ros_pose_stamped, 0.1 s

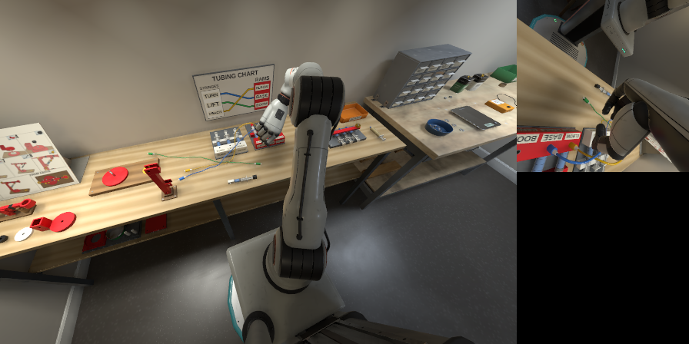R 616 -145 990, 43 33 -84, -82 54 -20, 13, tips 25 42 155, 25 91 157, 9 62 105, -14 57 94, -30 55 85. Base. Camera 10 128 1589, 55 -22 -81, -37 -93 0
pose: {position: {x: 0.6161, y: -0.1449, z: 0.9900}, orientation: {x: -0.478, y: 0.832, z: 0.040, w: 0.279}}
gripper: {position: 0.0128}
thumb: {thumb_x: 0.0246, thumb_y: 0.0424, thumb_z: 0.1549}
index: {index_x: 0.0250, index_y: 0.0911, index_z: 0.1569}
middle: {middle_x: 0.0093, middle_y: 0.0620, middle_z: 0.1051}
ring: {ring_x: -0.0140, ring_y: 0.0574, ring_z: 0.0936}
little: {little_x: -0.0304, little_y: 0.0552, little_z: 0.0847}
base: {forward: 0.0000, left: 0.0000, turn_left: 0.000}

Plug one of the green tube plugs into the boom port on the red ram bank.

pose: {position: {x: 0.6080, y: -0.1236, z: 0.9850}, orientation: {x: -0.521, y: 0.826, z: 0.017, w: 0.214}}
gripper: {position: 0.0129}
thumb: {thumb_x: 0.0247, thumb_y: 0.0424, thumb_z: 0.1548}
middle: {middle_x: 0.0093, middle_y: 0.0620, middle_z: 0.1052}
little: {little_x: -0.0297, little_y: 0.0553, little_z: 0.0841}
base: {forward: 0.0000, left: -0.0001, turn_left: 0.000}
